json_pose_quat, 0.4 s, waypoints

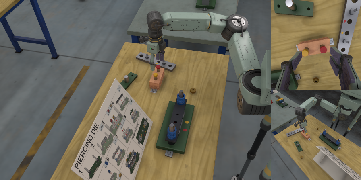R 680 -221 128, 0 0 -100, -20 -98 0, 72. Base. Camera 392 777 1048, 27 -63 -73, -95 -30 -8
{"arm": {"position": [0.680, -0.221, 0.128], "rotation": [0.002, -0.995, 0.099, 0.000], "gripper": 0.072}, "base": [0.000, 0.000, 0.000]}

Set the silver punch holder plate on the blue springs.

{"arm": {"position": [0.724, -0.361, 0.066], "rotation": [0.000, -0.991, 0.134, 0.001]}}
